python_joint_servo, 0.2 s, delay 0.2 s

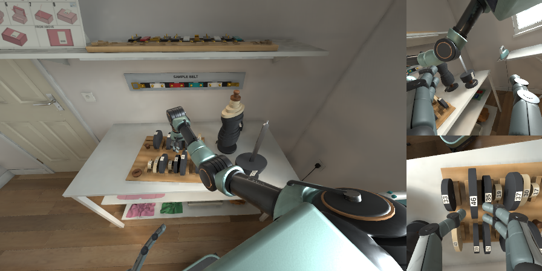R joints 49 -10 54 -6 -104 -56, 642 -147 194, 0 0 -100, 47 88 0, 29, tips 0 -24 146, 12 23 147, -12 22 147. L joints -50 6 138 -82 77 154, 196 18 308, 15 -99 6, -90 -16 -40, 126, tips 0 75 145, 12 -74 147, -12 -74 147. Torso joints 797. Base. Head -26 43. Camera 127 -35 784, 66 -32 -68, -44 -90 0
right.servo_j([0.861, -0.170, 0.947, -0.112, -1.813, -0.982])
right.gripper.move(0.029)
right.move_thumb(0.000, -0.024, 0.146)
right.move_index(0.012, 0.023, 0.147)
right.move_middle(-0.012, 0.022, 0.147)
left.servo_j([-0.867, 0.107, 2.405, -1.437, 1.345, 2.682])
left.gripper.move(0.126)
left.move_thumb(0.000, 0.075, 0.145)
left.move_index(0.012, -0.074, 0.147)
left.move_middle(-0.012, -0.074, 0.147)
torso.move(0.797)
base.move(0.000, 0.000, 0.000)
head.move(-0.451, 0.752)

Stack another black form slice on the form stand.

right.servo_j([0.852, -0.167, 0.930, -0.110, -1.787, -0.982])
right.move_thumb(0.000, -0.023, 0.146)
right.move_index(0.012, 0.022, 0.147)
